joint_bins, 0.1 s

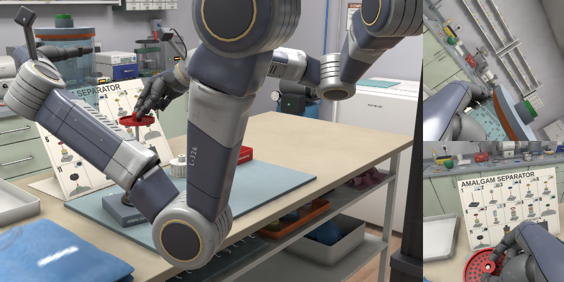R joints 34 58 -79 94 25 -60 97, 604 -38 262, 26 59 -77, 91 -41 0, 7, tips 15 31 124, 16 61 125, 6 44 72, -10 40 63, -21 40 56. L joints 16 19 6 103 73 -58 38, 560 174 426, 34 -93 12, -94 -34 0, 94, tips 15 7 124, 20 -101 125, 4 -102 126, -13 -102 122, -28 -103 103. Torso joints 735. Base. Camera -280 663 515, 65 -70 -28, -73 -68 0

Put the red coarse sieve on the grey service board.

137 130 130 134 136 126 122 0 128 128 128 128 128 128 128 128 128 128 128 128 128 128 128 128 127 128 128 129 128 127 211 128 128 128 128 128 128 128 128 128 128 128 128 128 128 128 129 128 128 128
